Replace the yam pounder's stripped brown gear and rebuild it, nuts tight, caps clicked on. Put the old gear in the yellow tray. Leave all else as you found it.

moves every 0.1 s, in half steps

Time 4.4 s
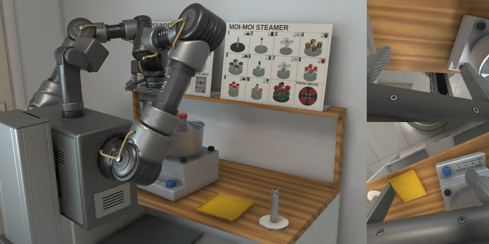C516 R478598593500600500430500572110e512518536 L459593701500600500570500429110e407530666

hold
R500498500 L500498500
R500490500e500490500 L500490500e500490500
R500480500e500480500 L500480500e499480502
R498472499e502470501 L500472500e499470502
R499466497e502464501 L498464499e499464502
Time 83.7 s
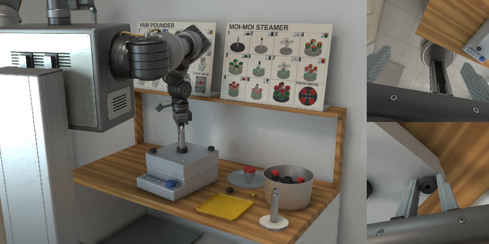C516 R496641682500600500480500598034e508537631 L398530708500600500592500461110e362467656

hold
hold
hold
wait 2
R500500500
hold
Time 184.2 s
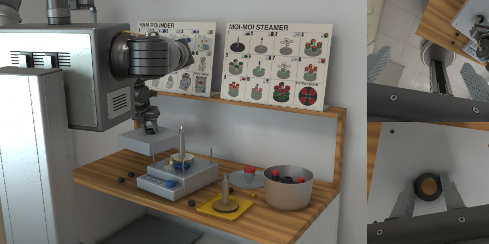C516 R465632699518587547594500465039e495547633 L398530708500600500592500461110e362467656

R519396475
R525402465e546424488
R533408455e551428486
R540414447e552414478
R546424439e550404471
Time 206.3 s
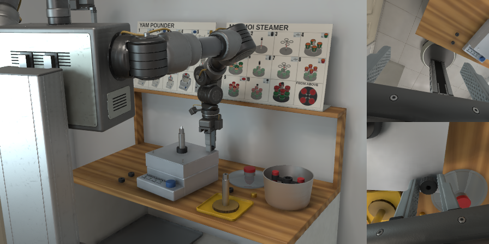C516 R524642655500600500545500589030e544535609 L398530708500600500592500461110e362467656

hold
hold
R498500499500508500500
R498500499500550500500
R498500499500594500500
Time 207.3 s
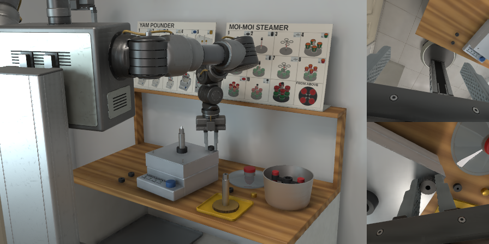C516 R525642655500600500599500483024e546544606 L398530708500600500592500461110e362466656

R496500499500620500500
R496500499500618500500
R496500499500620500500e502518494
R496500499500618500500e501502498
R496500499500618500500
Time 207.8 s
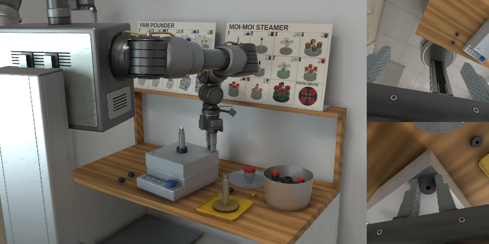C516 R525642655500600500528500404024e547549605 L398530708500600500592500461110e362467656

R496500500500618500500e501498498
R496500500500618500500
R496500500500620500500e499498502
R496500500500620500500
R496500500500618500500e500496500
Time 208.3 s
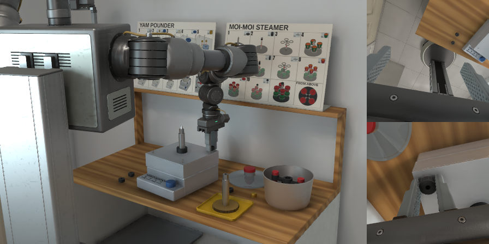C516 R525642655500600500426500433024e547550604 L398530708500600500592500461110e362467656

R496500500500618500500
R495500502500618500500e497498503
R497500503500618500500
R497500503500620500500e499498502
R497500501501610498511
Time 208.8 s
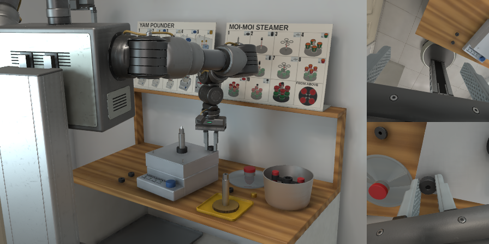C516 R525642655500600500407500537024e547549604 L398530708500600500592500461110e362467656

R497500501500568500500
R497500501500524500500
hold
R500500500
hold
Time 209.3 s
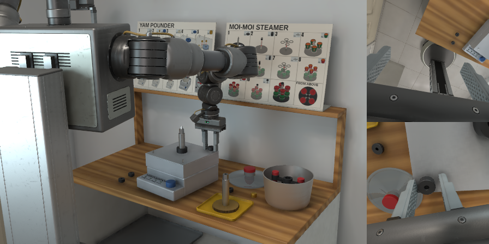C516 R524642655500600500417500555035e547551604 L398530708500600500592500461110e362467656

hold
hold
R500500500500450500500e499486504
R500500500500400500500
R500498500500384500500e497472507
R499500497500382500500
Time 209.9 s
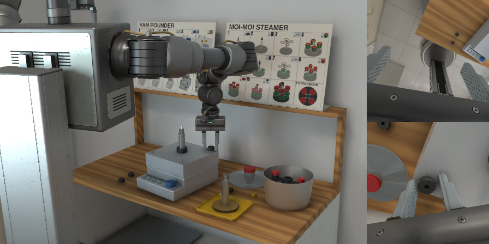C516 R524642655500600500400500500035e547547605 L398530708500600500592500461110e362467656

R500498500500380500500
R500500500500382500500e494474509
R500498500500382500500
R500498500500380500500
R500500500500382500500e492474510
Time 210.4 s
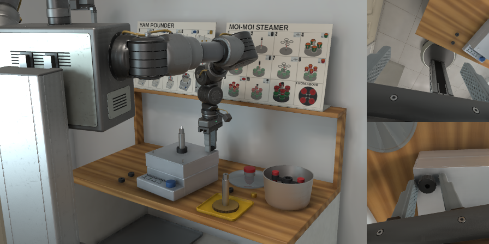C516 R524642655500600500457500410035e545540608 L398530708500600500592500461110e362467656

R500500500500382500500
R501498498500382500500
R501498498500382500500e494486504
R500500500500382500500e499498502
R500500500500382500500
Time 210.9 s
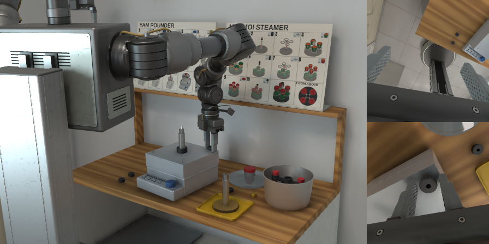C516 R524642655500600500562500422035e543536609 L398530708500600500592500461110e362467656

R500500500500380500500e500502500
R500498500500380500500
R501502498500382500500e500500500
R500500500500382500500e503504499
R498500499500380500500e503504499
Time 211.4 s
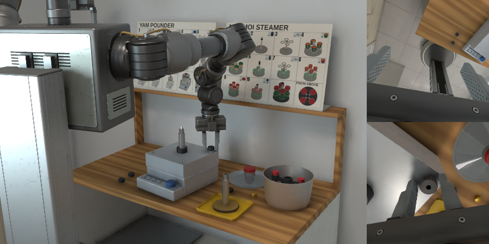C516 R524642655500600500599500511035e543535610 L398530708500600500592500461110e362467656

R500500500500380500500e502500501
R500500500500382500500e502500501
R500500500500390500466e500500500
R500498500500432500500
R501500498500476500500
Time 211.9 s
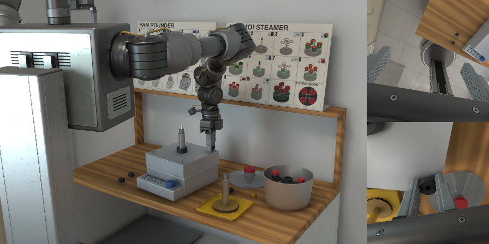C516 R524642655500600500540500592024e543535610 L398530708500600500592500461110e362467656

hold
R500500500500508500500
R500500500500550500500
R500500500500596500500
R500500500500614500500
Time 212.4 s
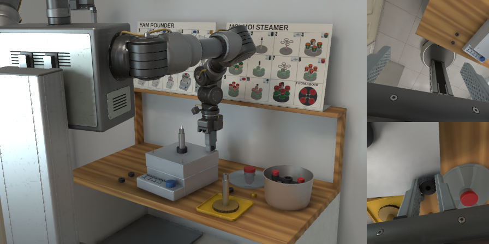C516 R524642655500600500567500574023e544538609 L398530708500600500592500461110e362467656

R499500497500618500500
R499500497500618500500
R499500497500620500500
R497500497500618500500
R497500497500616500500
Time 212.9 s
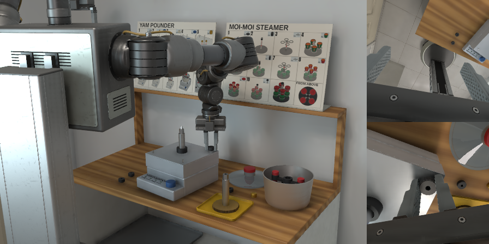C516 R525642655500600500596500472023e546545606 L398530708500600500592500461110e362467656

R496500499500618500500e503518493
R496500499500618500500
R494500498500620500500
R494500498500618500500e501504496
R494500498500618500500e499494502
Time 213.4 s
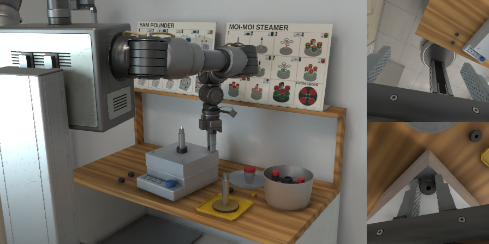C516 R525642655500600500517500402023e547549604 L398530708500600500592500461110e362467656

R494500500500620500500e499500502
R494500500500618500500e499500502
R496500500500618500500e497502503
R495500502500618500500e497500501
R495500502500618500500e499502502
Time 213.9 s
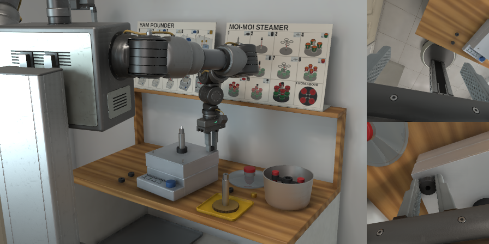C516 R525642655500600500426500433023e547549604 L398530708500600500592500461110e362466656

R495500502500618500500e500500500
R497500503500616500500e499498502
R497500503500616500500
R497500503501610498511
R499500504500568500500
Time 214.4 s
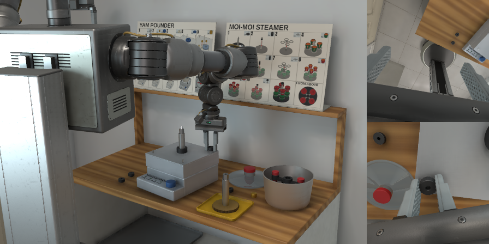C516 R525642655500600500411500546023e547552604 L398530708500600500592500461110e362467656

R499500504500524500500
R498500499
hold
hold
hold
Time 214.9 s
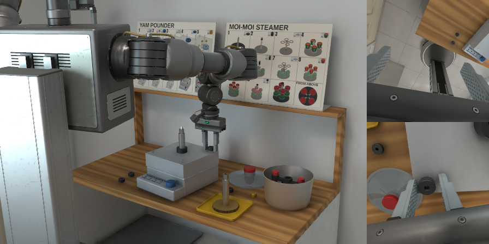C516 R524642655500600500416500555034e547552604 L398530708500600500592500461110e362467656

R500500500500450500500e499486502
R500500500500400500500
R500498500500382500500
R500498500500382500500e497474507
R500498500500382500500
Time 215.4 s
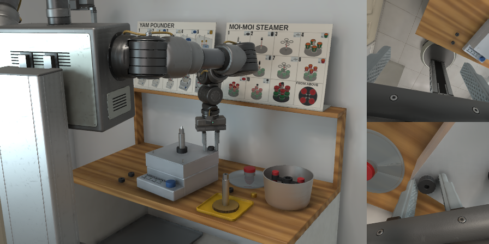C516 R524642655500600500403500477034e547547605 L398530708500600500592500461110e362467656

R500500500500382500500
R500500500500382500500
R500500500500382500500e494474510
R498500499500382500500
R500498500500382500500
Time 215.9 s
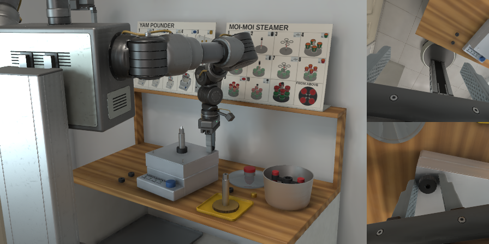C516 R524642655500600500478500402034e545541608 L398530708500600500592500461110e362467656

R501498498500382500500e492470510
R500500500500382500500
R500500500500380500500e494484509
R501500498500382500500
R500498500500384500500e502498501
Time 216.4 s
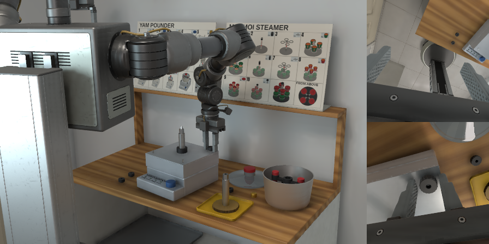C516 R524642655500600500571500429034e543535610 L398530708500600500592500461110e362467656

R500498500500380500500e501506496
R501500498500382500500
R500500500500382500500e502498501
R500500500500380500500e503504499
R500500500500382500500e504502500
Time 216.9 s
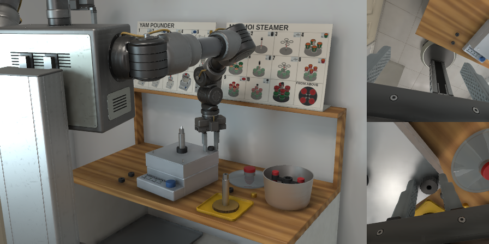C516 R524642655500600500594500533034e543536609 L398530708500600500592500461110e362467656

R500500500500382500500e500500500
R499502497500390500466e502498501
R500498500500432500500
R500498500500476500500
hold
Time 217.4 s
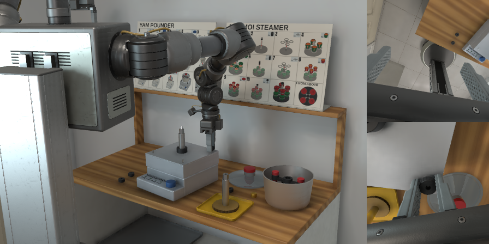C516 R524642655500600500536499593024e543535610 L398530708500600500592500461110e362467656

R498500499500508500500
R498500499500550500500
R498500499499594502500
R498500499499614502500
R498500499500620500500
